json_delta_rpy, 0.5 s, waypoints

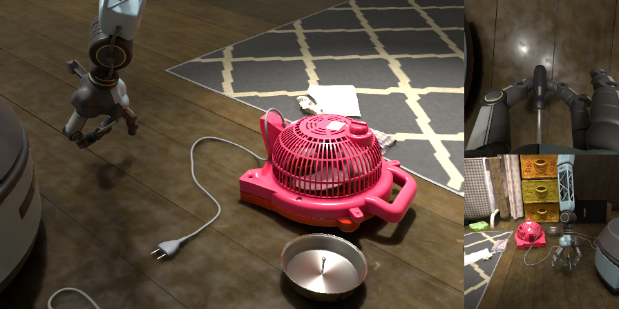R 385 272 87, -27 32 -91, 76 65 1, 19, tips 0 -26 175, 30 100 175, 0 17 177, -30 94 176. Camera 544 -824 707, 12 84 -53, 99 -14 1

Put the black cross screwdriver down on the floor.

{"arm": {"position": {"x": -0.2, "y": -3.5, "z": -43.8}, "rotation": {"roll": 0.0, "pitch": -0.1, "yaw": -0.4}, "grip": 0.03, "thumb": {"thumb_x": 0.0, "thumb_y": 14.7, "thumb_z": -5.3}, "index": {"index_x": 0.0, "index_y": -0.2, "index_z": 0.1}, "middle": {"middle_x": 0.0, "middle_y": -22.2, "middle_z": -9.7}}}
